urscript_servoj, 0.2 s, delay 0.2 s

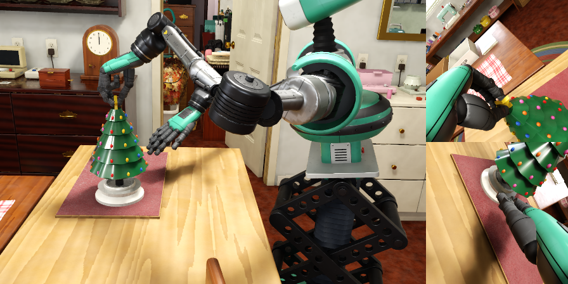R joints 66 18 -66 110 44 -79 22, 451 100 83, 6 -5 -100, 58 81 -1, 29, tips 56 104 74, 27 144 97, 4 154 102, -18 145 97, -40 123 85. L joints 110 67 -78 111 63 -86 56, 561 296 277, 10 6 -99, -96 -26 -11, 1, tips 20 -39 124, 24 -57 126, 6 -52 124, -10 -43 56, -22 -41 51. Torso joints 195. Base. Camera 55 1198 545, 25 -91 -34, -96 -28 4
servoj([1.1605, 0.3134, -1.1451, 1.9126, 0.7614, -1.3710, 0.3786]) # right
rq_move(177) # right
set_thumb([0.056, 0.104, 0.074]) # right
set_index([0.027, 0.144, 0.097]) # right
set_middle([0.004, 0.154, 0.102]) # right
set_ring([-0.018, 0.145, 0.097]) # right
set_little([-0.040, 0.123, 0.085]) # right
servoj([1.9218, 1.1631, -1.3667, 1.9390, 1.1055, -1.4981, 0.9839]) # left
rq_move(252) # left
set_thumb([0.020, -0.039, 0.124]) # left
set_index([0.024, -0.057, 0.126]) # left
set_middle([0.006, -0.052, 0.124]) # left
set_ring([-0.010, -0.043, 0.056]) # left
set_little([-0.022, -0.041, 0.051]) # left
set_torso([0.195])
set_base([0.000, 0.000, 0.0000])

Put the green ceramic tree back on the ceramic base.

servoj([1.1599, 0.3147, -1.1452, 1.9148, 0.7608, -1.3713, 0.3792]) # right
set_thumb([0.055, 0.104, 0.074]) # right
set_middle([0.005, 0.153, 0.102]) # right
set_little([-0.040, 0.123, 0.084]) # right
servoj([1.8592, 1.2517, -1.3482, 1.9539, 1.1953, -1.3084, 0.7773]) # left
rq_move(255) # left
set_thumb([0.018, -0.074, 0.106]) # left
set_index([0.019, -0.034, 0.115]) # left
set_middle([0.006, -0.044, 0.120]) # left
set_ring([-0.010, -0.042, 0.056]) # left
set_little([-0.021, -0.041, 0.051]) # left
set_base([0.000, 0.000, 0.0002])
